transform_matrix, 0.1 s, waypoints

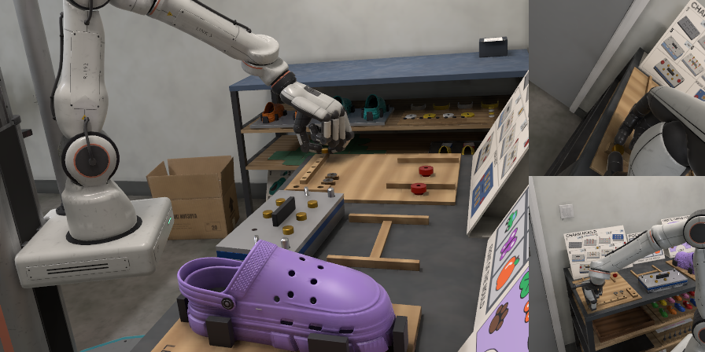R 588 151 813, 0 1 -100, 94 -34 0, 2, tips 25 48 153, 26 82 156, 9 62 103, -14 57 92, -30 56 83. Base. Camera 482 -1199 1224, -3 95 -31, 99 0 -11
matrix: 0.339 0.941 0.002 0.588 0.941 -0.339 0.011 0.151 0.012 -0.002 -1.000 0.813; gripper: 0.002; thumb: 0.025 0.048 0.153; index: 0.026 0.082 0.156; middle: 0.009 0.062 0.103; ring: -0.014 0.057 0.092; little: -0.030 0.056 0.083
base: 0.000 0.000 0.000

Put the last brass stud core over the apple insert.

matrix: 0.339 0.941 0.003 0.588 0.941 -0.339 0.011 0.151 0.012 -0.001 -1.000 0.813; gripper: 0.000; thumb: 0.026 0.059 0.150; index: 0.027 0.072 0.151; middle: 0.009 0.062 0.100; ring: -0.014 0.058 0.089; little: -0.030 0.056 0.080
